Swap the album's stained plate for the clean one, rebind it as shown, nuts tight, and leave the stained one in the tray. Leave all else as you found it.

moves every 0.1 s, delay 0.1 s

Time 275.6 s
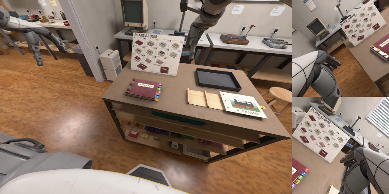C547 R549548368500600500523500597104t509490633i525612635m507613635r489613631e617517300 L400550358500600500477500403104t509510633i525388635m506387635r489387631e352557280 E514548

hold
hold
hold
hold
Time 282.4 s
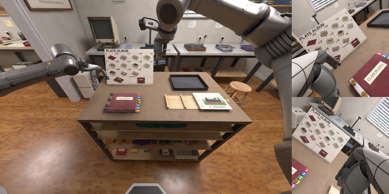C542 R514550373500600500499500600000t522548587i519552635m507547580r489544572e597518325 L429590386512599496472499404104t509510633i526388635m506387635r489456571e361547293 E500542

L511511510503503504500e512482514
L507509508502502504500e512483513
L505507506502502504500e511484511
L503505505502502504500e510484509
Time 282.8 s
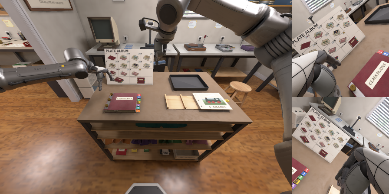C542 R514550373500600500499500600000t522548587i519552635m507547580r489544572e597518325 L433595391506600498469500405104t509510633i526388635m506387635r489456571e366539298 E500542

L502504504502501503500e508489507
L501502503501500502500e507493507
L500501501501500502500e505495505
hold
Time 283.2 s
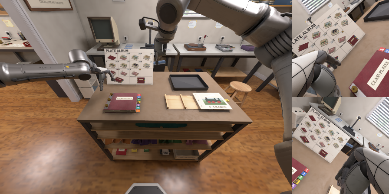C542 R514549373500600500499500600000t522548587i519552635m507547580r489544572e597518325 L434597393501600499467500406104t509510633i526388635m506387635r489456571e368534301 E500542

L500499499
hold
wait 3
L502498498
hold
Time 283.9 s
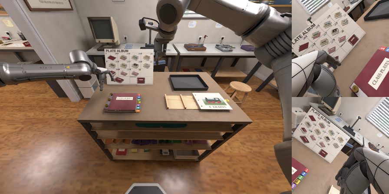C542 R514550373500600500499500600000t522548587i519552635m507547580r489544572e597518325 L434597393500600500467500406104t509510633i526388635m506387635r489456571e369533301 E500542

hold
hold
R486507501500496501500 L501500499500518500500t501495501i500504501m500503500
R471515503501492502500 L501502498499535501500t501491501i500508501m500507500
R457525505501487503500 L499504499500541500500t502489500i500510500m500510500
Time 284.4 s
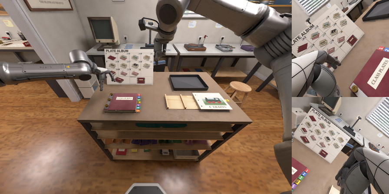C542 R512551374500600500497500600000t522548587i519552635m507547580r489544572e595519326 L434597393500600500459500409104t509509633i526388635m506388635r489456571e369532301 E500542

R448533506502483504500 L500506499500540500500t502490500i500510500m500511500
R446540506502481505500 L501507499500539499500t502491500i500510500m500511500
R449544505502481506500 L503508499500540499500t502490500i500510500m500511500
R457546504502481506500 L503508498500544500500t502489500i500510500m500511500
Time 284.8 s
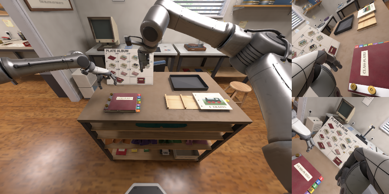C542 R492563376495600501476498597000t522548587i519552635m507547580r489544572e585528333 L434600393499600500416499446079t511496634i526402636m506401635r489456571e371536304 E500542

R464548503503480506500 L503508498499550500500t502489500i500510500m500511500e536524536
R473550503503480507500 L503508498499555500500t502490500i500510500m500511500e548522543
R481552502502480507500 L503507498499557500500t502491500i500511500m500511500e558519545
R490554500502484505500 L503507497499558501500t501491500i500506499m500506500e566514543
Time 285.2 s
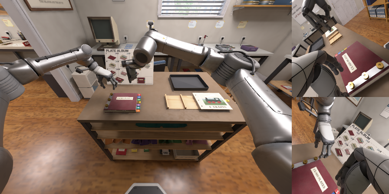C542 R476583378488599501450493587000t522548587i519552635m507547580r489544572e580544336 L434604393500600501401500511052t513483634i526415636m506415635r489456571e383545317 E500542

R496557499502489504500 L503506497499558501500t500498500i500506500m500505500e572510539
R500552498501494503500 L502503497499544501500t500498500i500504500m500504500
R501543498 L502500497499521501500t500501500i500501500m500501500
R500528497 L500499497500506502500t501488498i499505499m500505498r500500498
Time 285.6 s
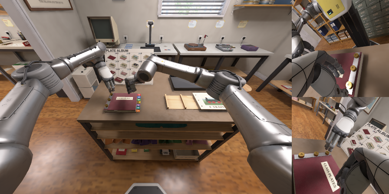C542 R472606378483599500437489577000t522548587i519552635m507547580r489544572e581561335 L434607392502600500435501576038t514477634i526423636m506423635r489456571e404549329 E500542

R499512498 Lt500499500i500501500m500501500r501500500
Lt500499500r500500501
Lr500500501
R502499499 Li500499500
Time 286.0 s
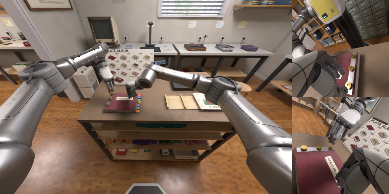C542 R472613378483598500436489576000t522548587i519552635m507547580r489544572e581565335 L434607393500600500440500580032t515473634i526425635m506425635r490456571e407549331 E500542

hold
hold
R501498498 L501499497
R502498498
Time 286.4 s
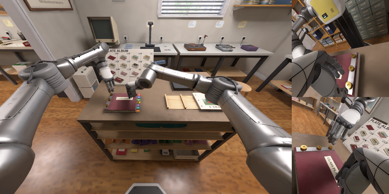C542 R472613378482598500436489576000t522548587i519552635m507547580r489544572e581565335 L434607393500600500440500580033t515474634i526424635m506425635r489456571e407549331 E500542

R502498498
hold
hold
R500506499 L501500498500503500500
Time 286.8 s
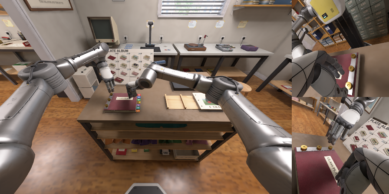C542 R473613378482598500436489576000t522548587i519552635m507547580r489544572e582565335 L434607392500600500440500580033t515474634i526424635m506425635r489456571e406549330 E500542

R500513499 L501502497500506500500
R500515498 L502504498500507500500
R501511499 L502505498500507500500
R501508499 L502505497500507500500
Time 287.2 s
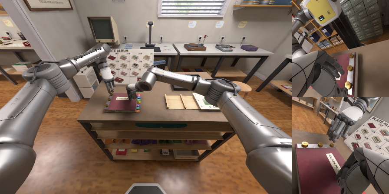C542 R472618378483598500436489576000t522548587i519552635m507547580r489544572e581567334 L434608392500600500446500584033t515474634i526424635m506425635r489456571e408550331 E500542

R501506499 L501505497500507501500
R501506498i499501500 L501504498500507501500
R501507498 L502504498500507500500
R501508499
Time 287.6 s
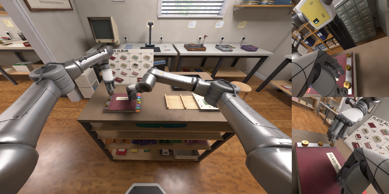C542 R472619378482598500436488576000t522548587i519552634m507547580r489544572e581569334 L434611392500600500455500589033t515474634i526424635m506425635r489456571e412552333 E500542

R501508499i500499500 L501501499500502500500
L500499499
Ri500499500
Ri499502500
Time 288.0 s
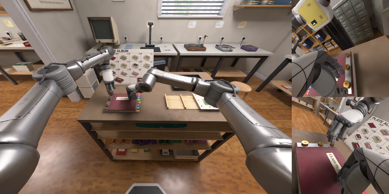C542 R472619379482598500436488576000t522548587i519550634m507547580r489544572e581569334 L434611393500600500458500591033t515474634i526424635m506425635r489456571e413552333 E500542

hold
L501503498
Ri499503501 L501510498
L501514498
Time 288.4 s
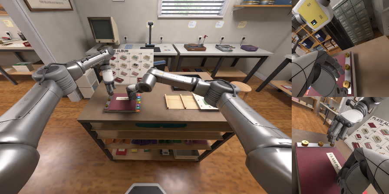C542 R472619379482598500436488576000t522547587i519550634m507547580r489544572e581569334 L434612392500600500457500591033t515474634i526424635m506425635r489456571e413552333 E500542

L500512499
Ri499504501 L500507499t500498500i500504500m500503500
Lt501496500i500505500m500505500
L501500498i500505500
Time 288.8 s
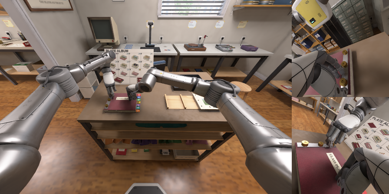C542 R472619379482598500436488576000t522547587i519550634m507547580r489544572e581569334 L434617393500600499457501590031t515473634i526426635m506426635r489456571e414555333 E500542

Lt500497501i500505500m500505500
Ri499505502 Lt500497501i500505500m500505500
Lt501497500i500505500m500505500
Lt501495500i500505500m500505500
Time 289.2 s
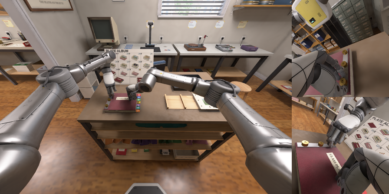C542 R472619379482598500436488576000t522547587i519550634m507547580r489544572e581569335 L434617393500600500457500590020t515469635i526433636m506432635r489456571e414555334 E500542

Lt501494500i500505500m500505500
Ri499505501 Lt500498500i500506500m500505500
Lt500501500i500501500m500505500
Ri499506502 Lt501493498i499503499m500502499
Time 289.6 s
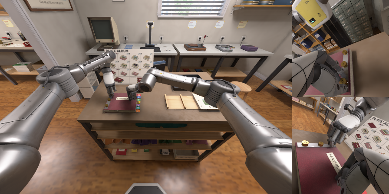C542 R472619379482598500436488576000t522547587i519550634m507547580r489544572e581569335 L434617393500600500457500590014t516467635i526437636m506437636r489456571e414555334 E500542

Lt502484495i498506497m500505497r500500497
Lt503476492i498510496m500508495
Lt502476492i498511496m500509495r500500497
Lt502477492r500500497
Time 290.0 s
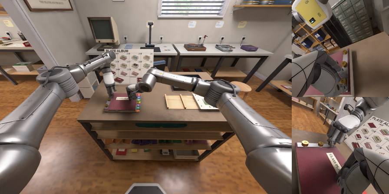C542 R472619379482598500436488576000t522548587i519551634m507547580r489544572e581569334 L434617393500600500457500590011t516465634i526438635m507438635r489456569e414555334 E500542

Ri499506502 Lt502478492r500500497
Lt502478492r500500497
Lt502478492r500499497
Ri499507502 Lt502478492r500499497
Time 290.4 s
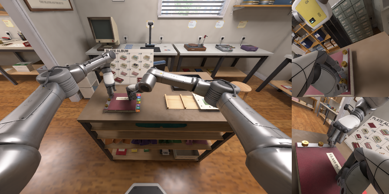C542 R472619379482598500436488576000t522548587i519551634m507547580r489544572e581569334 L434617393500600500457500590011t516465634i526438635m507438635r489456565e414555334 E500542

L500499498500487500500t502478492r500499497
L500499498500465500500t502478492r500499497e468497488
L500499498501448500500t502478492
Ri498507502 L499498498500442500500t502478493r500499498
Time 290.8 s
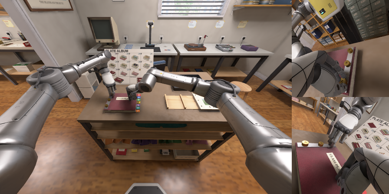C542 R472619378482598500436488576000t522548587i519551634m507547580r489544572e581569334 L434617393499600500432499573011t516465634i526438635m507438635r489455561e408555331 E500542

L499498498500442499500t502478492r500499499e440495466
L500498498500444499500t502478492m499510495
L500498498501448498500t502479492
L500498498501455498500t502479492e467486473
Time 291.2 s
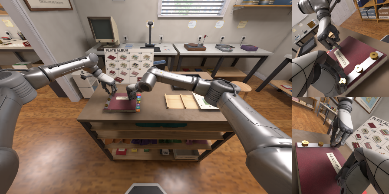C542 R472618379482598500436488576000t522548587i519551634m507547580r489544572e581568335 L434616393498600499400498502011t516464634i526438635m507437635r489454560e384551318 E500542

Ri498508502 L501498498501462499500t502479493
L501498498501467499500t502480493
L501499498501469499500t502480493
L500499498500471499500t502480493e493484491
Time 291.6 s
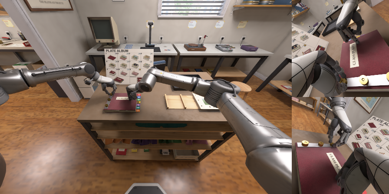C542 R472619379482598500436488576000t522547587i519551634m507547580r489544572e581569335 L434616393499600500413499451010t516464634i526437636m507437635r489454560e373545308 E500542

L500499498500471499500t502480493
Ri498509502 L501499498501469500500t502480493
L501499498501464500500t501480493
Ri498510503 L501499498501460500500t501481493i497512495
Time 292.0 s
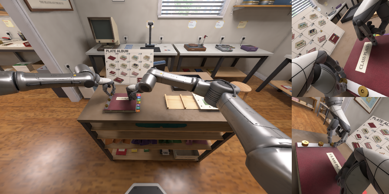C542 R472619379482598500436488576000t522547587i519551634m507547580r489544572e581569335 L434617393499600499442499419010t516463634i526437636m507437635r489454560e370540304 E500542

L502499498501454500500t501481493
L502499499501449500500t501481494
L502499499501444500500t501482494e519514522
L501499499501442500500t501482494
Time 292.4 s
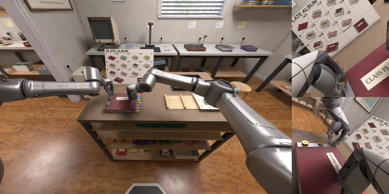C542 R472619379482598500436488576000t522548587i519551634m507547580r489544572e581569335 L434617393500600499505499400010t516463634i526436636m506437635r489454560e371546306 E500542

L501499500500441500500t501482493i498513495
L501499500500441501500t501481493e543509537
L501499499499441501500t501481493
L501499499499441501500t501481493i497512496e549499533
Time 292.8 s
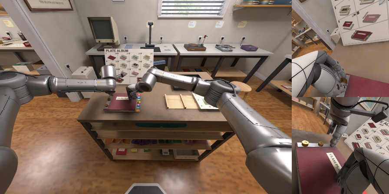C542 R472619379482598500436488576000t522548587i519552635m507547580r489544572e581569335 L434616393501600500578499437010t516463634i527437635m507437635r489454560e383550318 E500542

Re498504500 L501500499499441501500t501481493e553481530
L501500499499441502500t501481494e557468527
Re498508499 L501499499499454502500t500490497i498506498m500505498e548472519
Lt500499500i501500500m500500501e527482509
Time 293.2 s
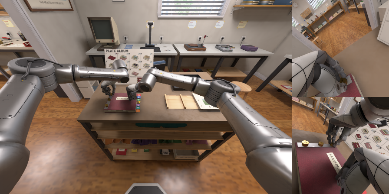C542 R472619379482598500436488576000t522548587i519552635m507547580r489544572e581568335 L434616393501600500599499514010t516464634i527437636m507438635r489454560e402544329 E500542

L500498499500509501500t500501500i500499500m500499500e505483500
L499498499500537500500
L499498499500554500500t500501499i499499499m500499499
L499499499500560500500t500501500m500499500
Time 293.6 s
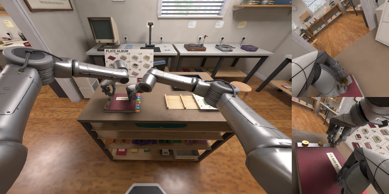C542 R472619379482598500436488576000t522548587i518552635m507547580r489544572e581569335 L434616393500600500600500491014t516466634i527435636m506436635r489454560e405536330 E500542

L500500500500562499500t499504500i500495500m500494500
L501500500500562499500t499508500i500490499m500490500r500502505e454497470
L500500499501562499500t499508500i499490500m500490500r500503507
L500499499501562498500t499505500i499494500r500503507e460498467
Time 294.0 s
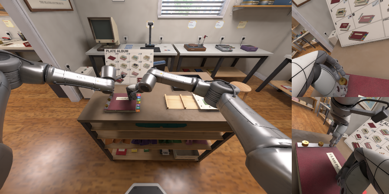C542 R472619379482598500436488576000t522548587i518552635m507547580r489544572e581569335 L435616393499600499557500418026t515471634i527428635m506429635r489455562e388533320 E500542

L499499499500560498500r500501506
Ri498508502 L499498500500559498500r500500504
L499498500501552498500r500500503e492486488
L500497501501540498500r500500502
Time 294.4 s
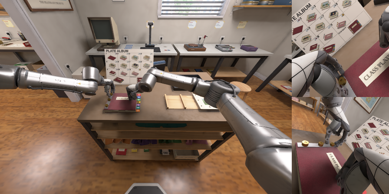C542 R472619379482598500436488576000t522548587i519552635m507547580r489544572e581569335 L435616392498600499476498403034t514474634i526424635m506425635r489457570e375531308 E500542

L500497501501530498500
L499498502500526499500e514482507
L499498502500525500500e506501506
L502499501500528500500e494529504
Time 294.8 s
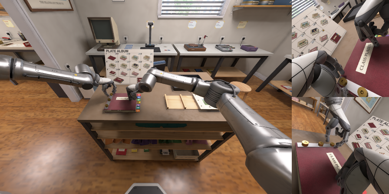C542 R472619379482598500436488576000t522548587i519552634m507547580r489544572e581569335 L434616393499600500436499423034t514474634i526424635m506424635r489457571e377523308 E500542

L501499499500531500500
L500499499499537500500
L501499499499543500500
L502500499499550500500t501496500i500504500m500504500
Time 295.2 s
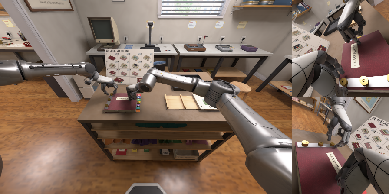C542 R472619379482598500436488576000t522548587i519551634m507547580r489544572e581569335 L434616393499600501408499460034t514474634i526424635m506424635r489457571e376535309 E500542

L501500499499557500500i500505500e541532537
L501502499499561500500t501496500i500505500m500504500
Ri498509502 L501503499498561501500t501496500i500505500m500504500e568519544
L501503499498561502500i500505500m500504500
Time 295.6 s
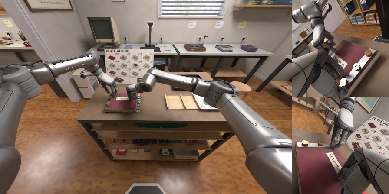C542 R472619379482598500436488576000t522548587i519551634m507547580r489544572e581569335 L435616393501600502408500539025t515470634i526429635m506429635r489457571e388548321 E500542

L501501499499561502500t500497500i500505500m500504500
Ri498511503 L501501498499544502500t500497500i500505500m500504500
L500500497499521503500t501496500i500505500m500504500
L499499498499505503500t500501500i500505500m500505500
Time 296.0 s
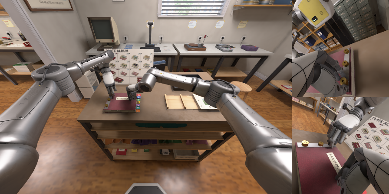C542 R472619378482598500436488576000t522547587i519552634m507547580r489544572e581569334 L435617393502600501456500590017t516467634i526435636m506434635r489457571e412552333 E500542

Ri498510502 L499500498i500501500m500505500
Lm500505500
Ri498509502 L499500499500483501500m500505500e490498497
Ri498510502 L499499499500461501500t500497499i499503499m500500499
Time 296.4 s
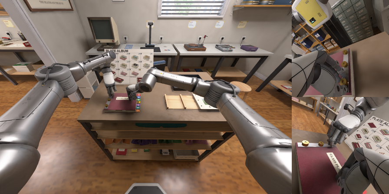C542 R472619378482598500436488576000t522548587i519552635m507547580r489544572e581569335 L435617393500600500456500590015t515469634i526436636m507439636r489457571e414553334 E500542

Re498504500 L498498499500446500500t501491498i499506498m500502498r500500498e445492478
Ri498511502 L498498498501441499500t501484496i498508497m500506496r500500497
Ri498512503 L499498499501442499500t501485496r500500497e441487465
L499498499500444498500t501487497r500500497
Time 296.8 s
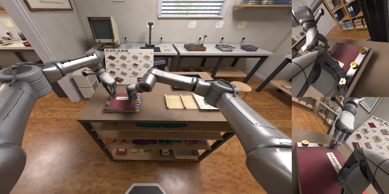C542 R472619378482598500436488576000t522547587i519551634m507547580r489544572e581569335 L435616393498600500406498535012t516466634i526438635m507438635r489457569e395549325 E500542

Ri498513503 L500498498500450498500t500489497i499506498r500500497e461481468
Ri498512502 L500498498501457498500t500489497m499506498r500500497
L500499498501463499500t500490497m499507497r500500497
Ri498513503 L500499498501468499500t500490497r500499497e490476487
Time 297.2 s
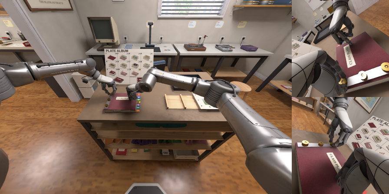C542 R472619378482598500436488576000t522547587i519552634m507547580r489544572e581569335 L434616393499600499405499469012t516466634i526438635m506438635r489457566e378541313 E500542

L500499498501471500500t500490497r500499497
Ri498514503 L500499498500471500500t500491497r500499497
L500499498500471500500t500491497r500499498
Ri498514503 L500499498501472500500t499491498e500487496
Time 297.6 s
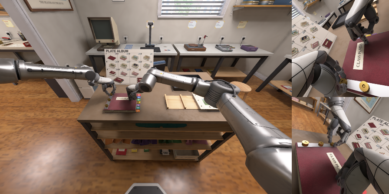C542 R472619379482598500436488576000t522547587i519552635m507547580r489544572e581569335 L434617393499600499426499433011t516465634i526437635m506438635r489456562e375530308 E500542

Ri497515503 L501500497501470500500t499492498r500498499e491510494
L501500497500464499500t499492498
L501500498501456499500t499492498m500506497
L501500498501449500500t499493498
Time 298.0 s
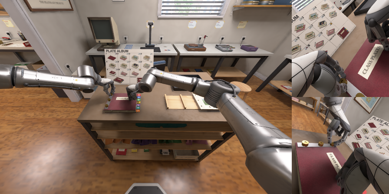C542 R472619379482598500436488576000t522547587i519552635m507547580r489544572e581569335 L434616393500600498465498406011t516464634i526437635m506437636r489454561e373531306 E500542

L502500498501445500500t499493498m500508497e517515520
L502500499501443501500t498493498m500508496
L502500499500442501500t498493498e537505533
L502500499500441501500t498493498
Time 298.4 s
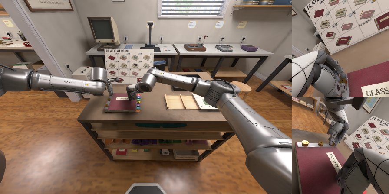C542 R472619379482598500436488576000t522547587i518552635m507547580r489544572e581569335 L434616393501600500541499409011t516464634i526437635m506437635r489454560e378537312 E500542

L502500499500441501500t498493498m500507497e547505534
L502500499499441502500t498493498e551502532
L502499499499441502500t498493498
L502500499499441502500t498492498e548509524
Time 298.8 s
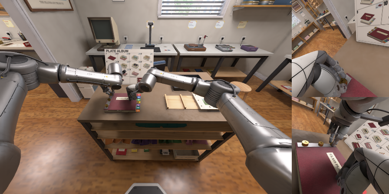C542 R472619379482598500436488576000t522547587i518552635m507547580r489544572e581569335 L434616393502600500592499460011t516465634i526437635m506438635r489454560e394538325 E500542

L502500498499451501500t499495499i499504499m500504498e543501519
L502500498499473501500t500499500i500501500m500501500e529494511
L502499499500501501500t500501500i500499500m500499500e511486502
L501498499500532501500e490481493
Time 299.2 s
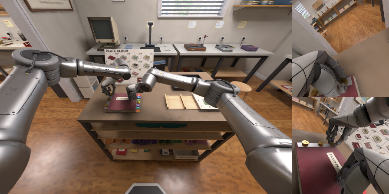C542 R472619378482598500436488576000t522547587i518552635m507547580r489544572e581569335 L434616393500600500597500524012t516465634i526436636m506437636r489454560e409538331 E500542

L500499499500552500500t500502500i499500500m500499500
L499499500500560500500i499500500
L500499500500562500500t499504500i500497499m500496499
L501500500500562499500t499508500i500491499m500489499r500502504
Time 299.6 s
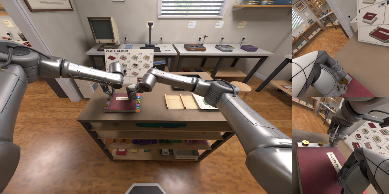C542 R472619379482598500436488576000t522548587i518553635m507547580r489544572e581569335 L434616393499600499589500454016t516467634i526434636m506435636r489454560e399531326 E500542

L500501499500561499500t499508500i500488499m500486499r500501506
L499500499501561498500t499505500i499492500m501490500r500501506e457501467
L499500500500560498500t500501500i500498500m501497500r500501506
Ri498514503 L499499500500559498500m500502500r500501505e476494476
